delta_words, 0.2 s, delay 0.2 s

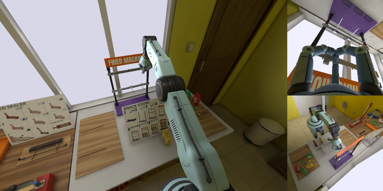R 3 407 762, -12 93 34, -95 -1 -32, 1, tips 0 -10 131, 6 5 131, -6 5 131. Base. Camera 1578, 0 66 75, 100 0 0

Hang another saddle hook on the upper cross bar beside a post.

R down 3 close 1t500505497i494496496m505495495 B500500500
